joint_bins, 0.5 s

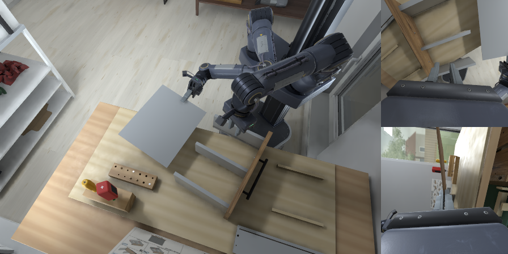R joints -50 112 -78 108 -164 83 147, 619 -89 119, 91 40 -1, 7 -18 -98, 2. L joints -4 42 3 49 -22 91 6, 601 239 290, 0 0 -100, 0 -100 0, 26. Torso joints 559. Base. Camera 947 489 988, -27 -43 -86, -83 56 -2

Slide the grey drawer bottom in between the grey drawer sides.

131 123 138 125 127 130 117 0 128 128 128 128 128 127 128 60 129 128 128 128
